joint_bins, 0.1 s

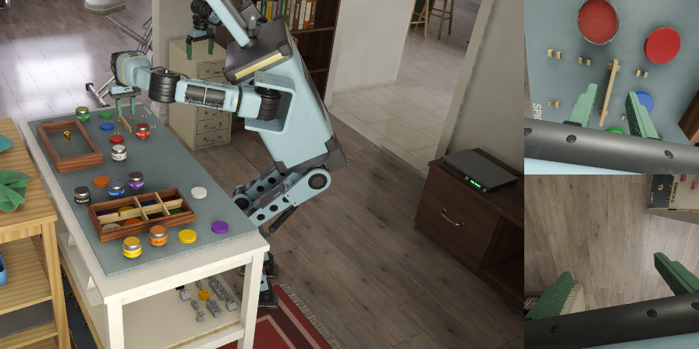R joints 158 92 -104 130 -76 109 -93, 332 -421 181, 0 -1 -100, 73 69 -1, 110. L joints 129 6 -100 67 101 -85 -1, 584 9 86, -1 0 -100, 87 49 -1, 40. Torso joints 348. Base. Camera 196 1954 1072, -7 -84 -53, -100 2 9

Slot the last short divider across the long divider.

128 128 128 128 128 128 128 255 127 126 128 126 127 129 128 93 128 128 128 128
